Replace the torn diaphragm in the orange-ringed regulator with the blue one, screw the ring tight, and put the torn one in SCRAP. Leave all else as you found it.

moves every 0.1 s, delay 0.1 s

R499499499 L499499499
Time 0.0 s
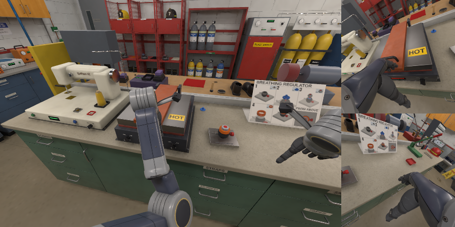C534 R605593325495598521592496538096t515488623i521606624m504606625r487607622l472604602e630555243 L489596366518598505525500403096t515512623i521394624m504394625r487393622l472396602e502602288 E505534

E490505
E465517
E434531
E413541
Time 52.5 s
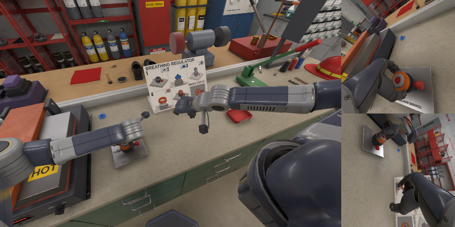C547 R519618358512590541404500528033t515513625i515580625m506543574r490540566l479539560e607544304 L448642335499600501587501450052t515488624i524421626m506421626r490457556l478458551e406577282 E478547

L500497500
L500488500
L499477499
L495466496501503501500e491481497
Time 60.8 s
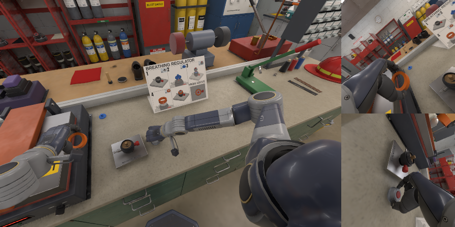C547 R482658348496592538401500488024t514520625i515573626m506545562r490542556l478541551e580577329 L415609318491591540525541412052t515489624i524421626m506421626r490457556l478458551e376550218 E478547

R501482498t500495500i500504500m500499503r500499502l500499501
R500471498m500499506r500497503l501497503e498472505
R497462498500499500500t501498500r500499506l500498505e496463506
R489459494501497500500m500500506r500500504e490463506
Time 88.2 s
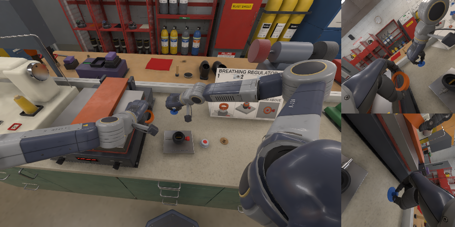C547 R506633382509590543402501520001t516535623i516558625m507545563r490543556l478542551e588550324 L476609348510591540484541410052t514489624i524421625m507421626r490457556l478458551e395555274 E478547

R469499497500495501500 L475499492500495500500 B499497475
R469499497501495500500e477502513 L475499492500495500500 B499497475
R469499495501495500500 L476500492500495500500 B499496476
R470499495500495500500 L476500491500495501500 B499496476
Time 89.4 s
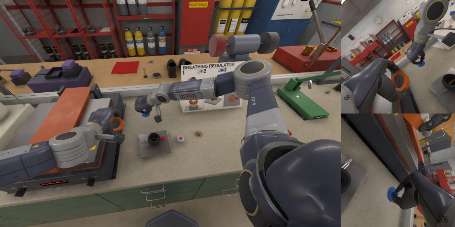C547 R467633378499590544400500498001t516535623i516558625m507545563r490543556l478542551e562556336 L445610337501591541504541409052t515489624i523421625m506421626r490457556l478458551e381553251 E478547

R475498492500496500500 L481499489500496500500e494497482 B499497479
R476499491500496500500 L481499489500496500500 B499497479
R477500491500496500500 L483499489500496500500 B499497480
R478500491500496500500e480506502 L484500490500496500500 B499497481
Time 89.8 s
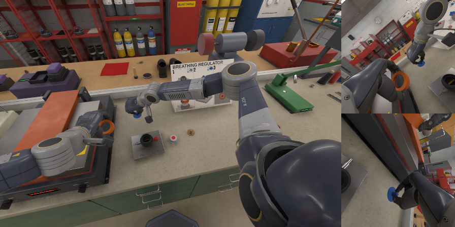C547 R456633375497590544400500492001t516535623i516558625m507545563r490543556l478542551e554558338 L436609333498591541510541409052t515489624i523421625m506421626r490457556l478458551e378552243 E478547

R480499492501496500500e481504501 L485500490500496501500 B499498482
R480499492501496501500e484504500 L486500489500497501500 B499498482
R481499492500497501500 L486500490500497500500 B499497483
R483498492500497500500 L486498491500496500500t499480497 B499497484
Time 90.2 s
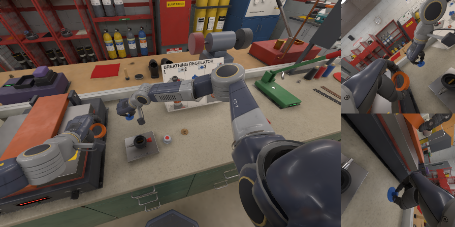C547 R446633371494590544401500486001t516535623i516558625m507545563r490543556l478542551e546559338 L429609329495591541514541410052t515489624i523421625m506421626r490457556l478458551e377551236 E478547

R485500492500497500500 L489499491500497500500 B499498485
R485500493500497500500 L490500491500497500500e498495488 B499498486
R485499492500497500500 L489500491500497500500e500495490 B500498487
R487499493500498500500 L490499492500498500500e500498489 B500498488
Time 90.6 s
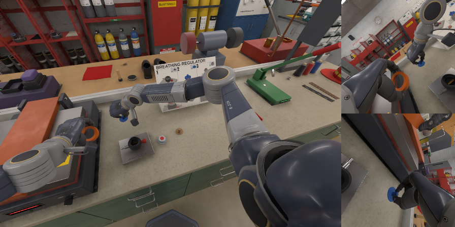C547 R438633369492590543402500481001t516535623i516558625m507545563r490543556l478542551e540562338 L423609325493591541519541411052t513488624i523421625m506421626r490457556l478458551e376551229 E478547

R489500494500498500500 L492500493500498500500 B499499488
R490499494500498501500 L493499494500498500500t502480498m500511498 B499499489
R491498493500498501500 L494499493500498500500 B500499491
R492498495 L495499494 B500498492
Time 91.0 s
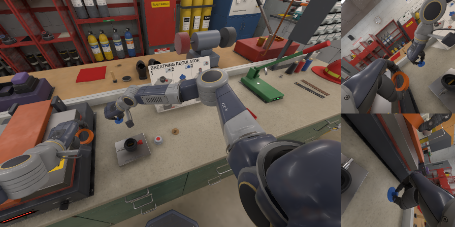C547 R433633366490590543402500478001t516535623i516558625m507545563r490543556l478542551e536564337 L419609322492591540522541412052t513489624i523421625m506420626r490457556l478458551e376551224 E478547

R493500496500499500500 L496500496500499500500 B499499493
R495500496500499500500 L497499496 B499499494
R497499496500499500500 L498499496500499500500 B500499496
R498499497 L498499497 B500499497
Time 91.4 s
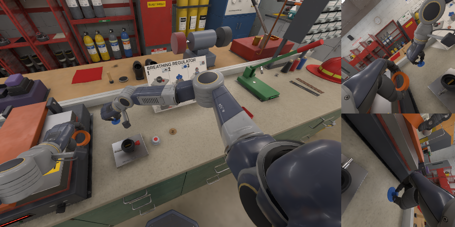C547 R430633365490590543403500477001t516535623i516558625m507545563r490543556l478542551e533565337 L417609320492591540523541412052t513489624i523421625m506421626r490457556l478458551e376550221 E478547

R499499498 L499499498500499500500 B500500498
hold
R500499499501499500500
L501500499t503480497
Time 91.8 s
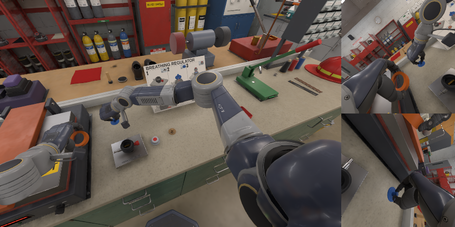C547 R429633364490590543403500476001t516535623i516558625m507545563r490543556l478542551e533565336 L416609320492591540524541412052t513489624i523421625m506421626r490457556l478458551e376550220 E478547

hold
R502499499
hold
hold
R509501488500499500500
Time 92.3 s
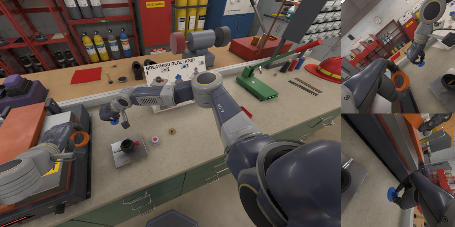C547 R429633364489590543403500475001t516535623i516558625m507545563r490543556l478542551e532565336 L416609320492591540524541412052t515488624i523421625m506421626r490457556l478458551e376551220 E478547

R516502477500497500500
R522502469500496500500e520489504
R526503465500496500500e522488503
R526504464499495500500e522491502
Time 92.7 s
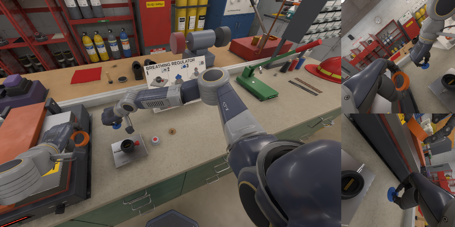C547 R434634356488590543404500472001t516535623i516558625m507545563r490543556l478542551e539562337 L416609320492591540524541412052t515488624i523421625m506421626r490457556l478458551e376551220 E478547

R524504466499495500500e518493500
R521504470500496500500e514495500
R518503475500497500500
R514501480499498500500
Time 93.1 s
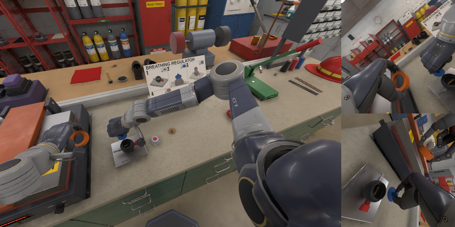C547 R444635341485590542406500465001t516535623i516558625m507545563r490543556l478542551e547557338 L416609320492591540524541412052t515488624i523421625m506421626r490457556l478458551e376550220 E478547

R512502484499498500500
R507501491 Lt500480497
hold
hold
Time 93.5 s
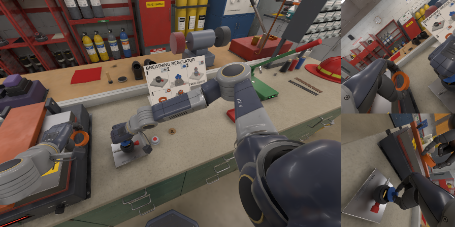C547 R449637335483590541407499463001t516535623i516558625m507545563r490543556l478542551e551559338 L416609320492591540524541412052t515488624i523421625m506421626r490457556l478458551e376550220 E478547

R500499499
hold
hold
R502500499
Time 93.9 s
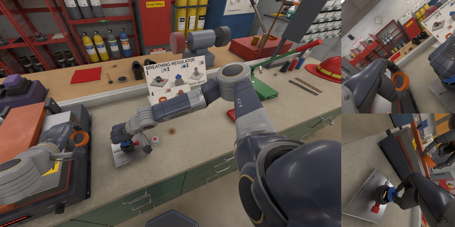C547 R449637335483590541407500463001t516535623i516558625m507545563r490543556l478542551e551559338 L416609320492591540524541412052t514488624i523421625m506421626r490457556l478458551e376550220 E478547

R503500499
R503500499
hold
hold
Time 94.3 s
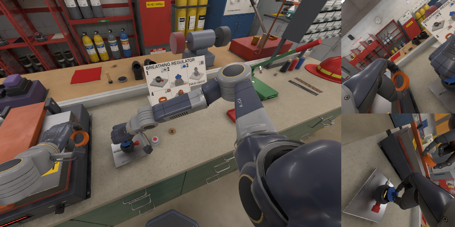C547 R449637335483590541407500463001t516535623i516558625m507545563r490543556l478542551e552559338 L416609320492591540524541412052t514488624i523421625m506421626r490457556l478458551e376550220 E478547

R500504500
R500507500
R501508500
R501508499
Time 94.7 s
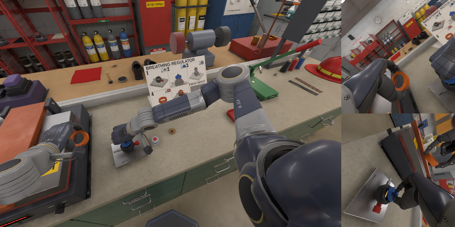C547 R449639335483590541407500463001t516535623i516558625m507545563r490543556l478542551e551561338 L416609320492591540524541412052t514488624i523421625m506421626r490457556l478458551e376550220 E478547

R501507499
R501506499
R502506499
R502505499
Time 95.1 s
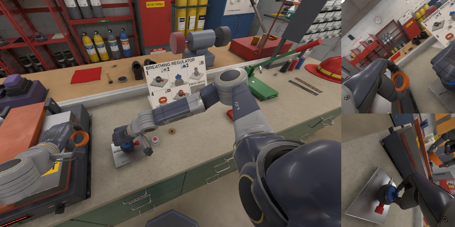C547 R449642336483590541407500463001t515536623i516558625m507545563r490543556l478542551e551563338 L416609320492591540524541412052t514488624i523421625m506421626r490457556l478458551e376550220 E478547

R502503499
hold
R501500499
hold
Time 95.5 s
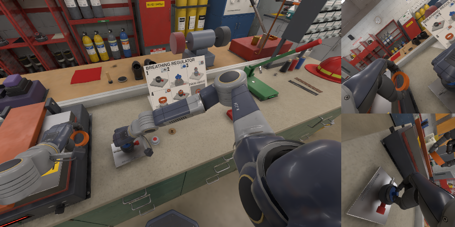C547 R449643336483590541407500463001t516535623i516558625m507545562r490543556l478542551e551565338 L416609320492591540524541412052t514488624i523421625m506421626r490457556l478458551e376550220 E478547

Rt501509498i501491497
R501500499500499500500t500503499i500497499
R501500499500498500500t500499500i500501500
R501500499500498500500t500498500i500502500
R501498499500498500500t500497500i499503500e496490501
R501489499t500496500i499504500
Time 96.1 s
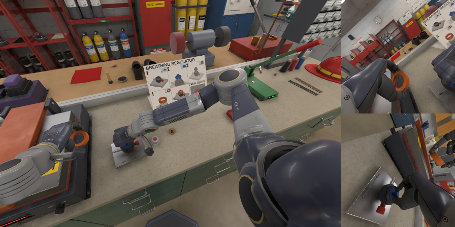C547 R449643335483590540408500461004t515533624i516560625m507545562r490543556l478542551e551563338 L416609320492591540524541412052t514488624i523421625m506421626r490457556l478458551e376550220 E478547

R504480500t500488500i500512500m500499505r500498503l500498504
R516476505500504500500t500483501i500517501m500499504r500499503l500499503
R530478511499509499500i500514501m500499507r500498506l501498506e528481496
R542486516498512499500t500492500i500508500m499500506r500500504l501499504e535486493
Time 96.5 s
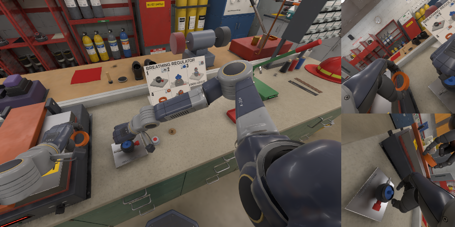C547 R452636337483590540407500462021t515522624i515572625m507544566r490542559l478540554e554557338 L416610320492591540524541412052t514488624i523421625m506421626r490457556l478458551e376551220 E478547

R547496519497513499500m499500506r500500504l500500503e541495491
R548505519497514500500t500498500r500500502l500500502e541503489
R544512517498513499500m500500502r500500502
R532521512499509499500l501500501
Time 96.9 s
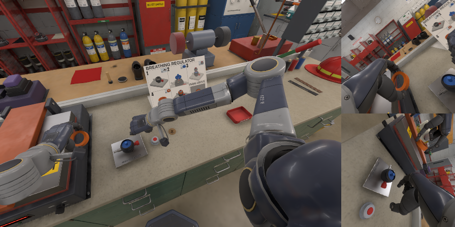C547 R471634345492592539402499481033t515514624i515580625m506544573r490541564l478539558e571554334 L416609320492591540524541412052t514488624i523421625m506421626r490457556l478458551e376550220 E478547

R520528507499506500500r500499501l501500501
R510527503r500499501
R504521501500501499500
R501512499r500500501
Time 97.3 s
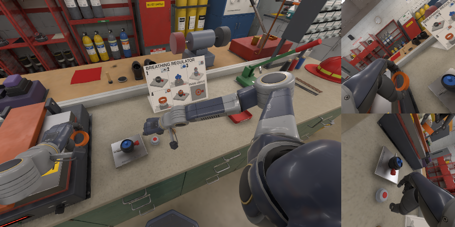C547 R481645349496592538400499491034t515513625i515580625m506544574r490540565l479539559e580563331 L416609320492591540524541412052t514488624i523421625m506421626r490457556l478458551e376550220 E478547

hold
hold
R501499499
R501500499 Lt502480497
R501506500t500505500i500495500r500500499
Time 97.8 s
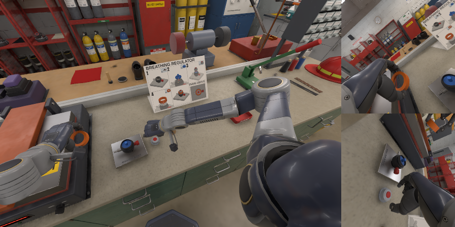C547 R482648349497592538400500491034t515513625i515580625m506544574r490540566l479539560e579566331 L416609320491591540524541412052t514488624i523421625m506421626r490457556l478458551e376550220 E478547

R501512500t500502500i500498500r500499500
R500514499t500506500i500495500r500500499
R500514499t500499500i500501500r500500501
R501513499t500499500
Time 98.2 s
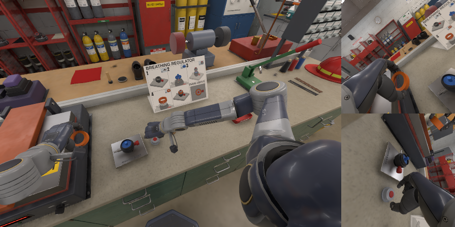C547 R482652349497592538400501491029t515516625i515577625m506544574r490540566l479539560e579570330 L416609320492591540524541412052t515488624i523421625m506421626r490457556l478458551e376550220 E478547

R501511499
R501508499
R501506499
hold
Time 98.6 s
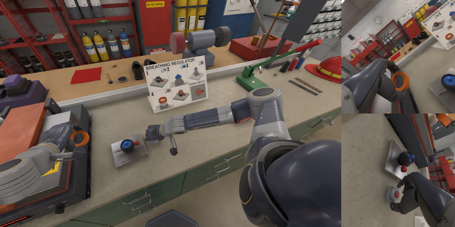C547 R482657349497592538400500491030t515516625i515578625m506544574r490540567l479539560e579575330 L416609320492591540524541412052t515488624i523421625m506421626r490457556l478458551e376550220 E478547

hold
hold
Rt500505500i500495500
R500500499
Rt500505500i500495500
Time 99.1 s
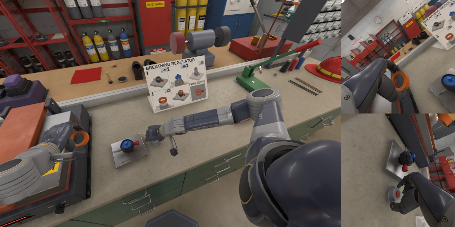C547 R482658349497592538400501491029t515517625i515577625m506544574r490540567l479539560e579575330 L416609320492591540524541412052t515488624i523421625m506421626r490457556l478458551e376550220 E478547

Rt500505500i500496500
Rt500505500i500496500
Rt500502499i500498499r500500499
Rt500507498i500492498m500500498r500500498l500500498
Rt501513497i501487497m500500497r500500497
R501495499t501514497i501487497m500500497r500500497l501500497
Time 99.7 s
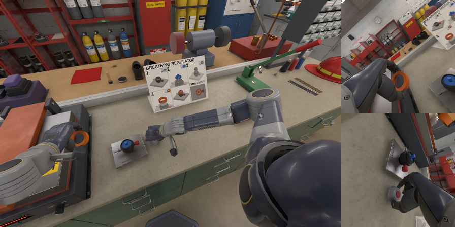C547 R482658349497592538400501491022t515521624i515572625m506544573r490540566l479539559e579576330 L416609320492591540524541412052t515488624i523421625m506421626r490457556l478458551e376550220 E478547

R501487499t501514497i502487497m500500497r500500497
R500476499m500500497r500500497l501501497e501479503
R499465498m500500497r500500497e500468504
R494460496500498501500m500500497r500500497l500500498e494460506
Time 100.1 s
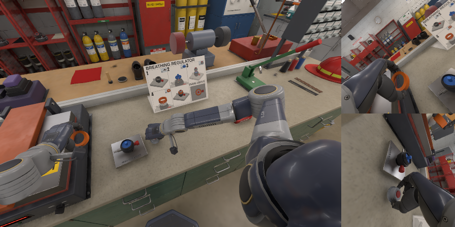C547 R482653349497592538400500491020t515522624i515571625m506544569r490540562l479539556e579571330 L416609320492591540524541412052t515488624i523421625m506421626r490457556l478458551e376551220 E478547

R485460492500496500500m500500497r500501497l500500498e485458507
R475467488500494500500e477468508
R466478484500491500500m500500497r500501498l500501498e468478510
R462489483500490500500e463488510
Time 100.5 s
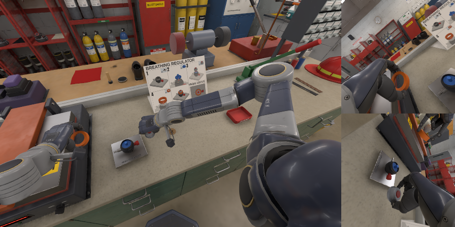C547 R475636346494592538401500486020t515522624i516571625m506544566r490541558l479540553e574555333 L416609320491591540524541412052t515488624i523421625m506421626r490457556l478458551e376550221 E478547

R461497483500490500500e462497509
R465500483500490501500m500501499r499501499l500501499e467503507
R470499486501491501500e472503505
R476501488500493500500e475503503
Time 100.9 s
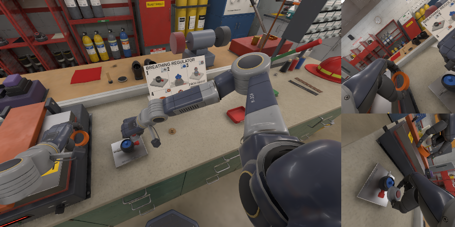C547 R458634339489592537404500470020t515522624i516571625m506544563r490541557l478541551e559552337 L416609320492591540524541412052t515488624i523421625m506421626r490457556l478458551e376550220 E478547

R481500490500495500500r500502499
R488499494500497501500
hold
R501500499
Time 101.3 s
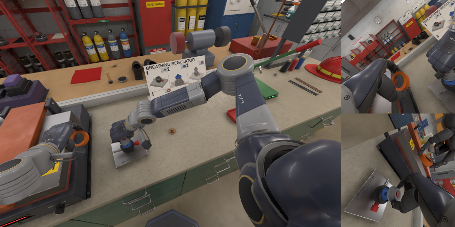C547 R449634335486592536407500463021t515522624i516571625m506545563r490543556l478542551e550553338 L416609320492591540524541412052t515488624i523421625m506421626r490457556l478458551e376550220 E478547

hold
hold
hold
R502504499
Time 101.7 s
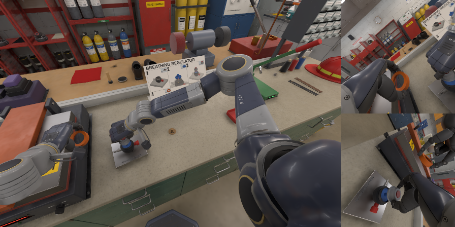C547 R449634335485592536407500463021t515522624i516571625m506545563r490543556l478542551e550553338 L416609320492591540524541412052t515488624i523421625m506421626r490457556l478458551e376550220 E478547

R502508499
R502509500
R502509499
R501508498
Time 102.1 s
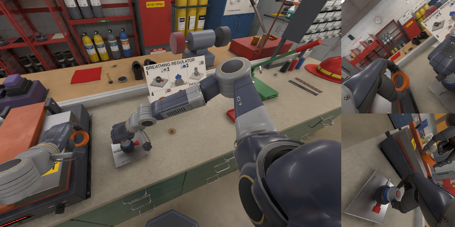C547 R449637335485592536407500463021t515522624i516571625m506545563r490543556l478542551e550556338 L416609320492591540524541412052t515488624i523421625m506421626r490457556l478458551e376550220 E478547

R501507499
R501507499 Lt500480497i500508499
R501505499
hold
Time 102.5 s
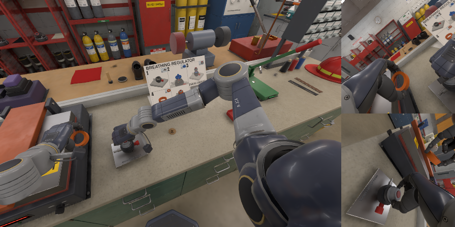C547 R449641335485592536407500463021t514523624i515571625m506545563r490543556l478542551e550558338 L416609320492591540524541412052t514488624i524421625m506420626r490457556l478458551e376550220 E478547

R502501498
hold
hold
R501498499
R501495499t503513498e498494500
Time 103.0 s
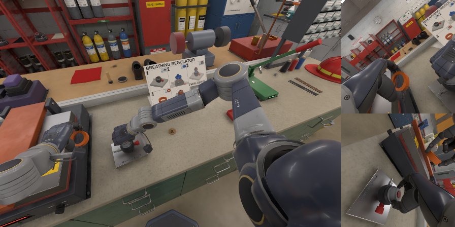C547 R449641335485592536407499463021t514523624i515572625m506545563r490543556l478542551e550559338 L416609320492591540524541412052t514488624i524421625m506420626r490457556l478458551e376550220 E478547

Lt502480497
R501498500
R501500500
R501501500
